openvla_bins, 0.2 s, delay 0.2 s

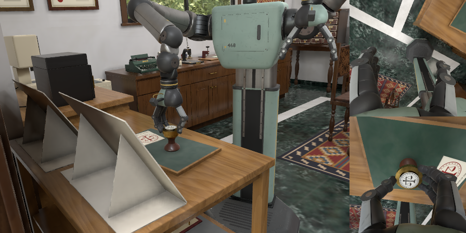R -12 41 1042, 5 95 31, -83 -13 53, 54, tips 0 -34 144, 23 30 146, 0 38 147, -23 30 146. L 415 -193 914, 6 95 30, -89 -9 45, 126, tips 0 76 145, 23 -74 147, 0 -74 147, -23 -74 147. Base. Camera 447, -6 -95 -30

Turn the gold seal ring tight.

127 128 128 134 214 155 79 128 128 128 128 128 128 128 128 128 128 128 128 128 128 128 128 128 128 255 128 128 128 128 128 128 128 128 128 128 128 128 128 128 128
